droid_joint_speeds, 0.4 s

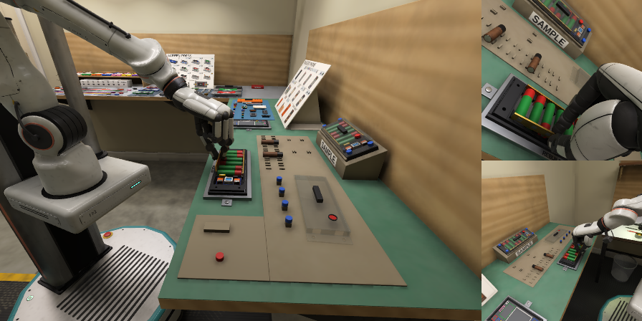R joints -24 -20 140 -39 22 29, 484 161 871, 15 -6 -99, 96 26 13, 0, tips 21 56 176, 23 76 178, 9 63 94, -14 59 84, -31 58 76. Torso joints 347. Base. Camera 749 -343 1143, -32 83 -46, 93 37 1

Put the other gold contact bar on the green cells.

[0.00, 0.00, 0.00, -0.01, 0.00, 0.02, 1.00, 0.000, 0.000, 0.000, 0.000, 0.000, 0.000, 0.000, 0.000, 0.000, 0.000, 0.000, 0.000, 0.000, 0.000, 0.000, 0.000, 0.000, 0.000, 0.000]
